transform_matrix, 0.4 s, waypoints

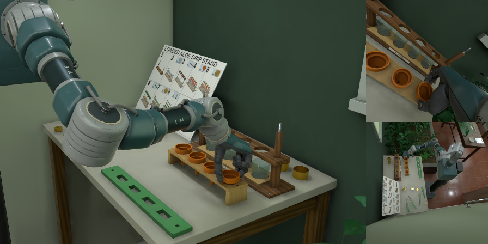R 492 -334 69, -1 0 -100, 99 11 -1, 46, tips 15 14 124, 23 75 125, 6 76 125, -10 40 61, -21 40 55. Base. Camera -92 -1174 595, 43 83 -35, 89 -46 1
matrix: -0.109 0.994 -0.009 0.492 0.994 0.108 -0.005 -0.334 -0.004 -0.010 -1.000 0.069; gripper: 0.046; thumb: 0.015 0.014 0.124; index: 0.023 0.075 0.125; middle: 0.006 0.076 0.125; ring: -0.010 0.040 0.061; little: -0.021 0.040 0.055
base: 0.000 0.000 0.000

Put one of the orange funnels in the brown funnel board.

matrix: -0.113 0.994 -0.008 0.495 0.994 0.113 -0.005 -0.334 -0.004 -0.009 -1.000 0.115; gripper: 0.031; thumb: 0.016 0.025 0.123; index: 0.023 0.069 0.124; middle: 0.006 0.070 0.123; ring: -0.010 0.041 0.058; little: -0.021 0.041 0.052
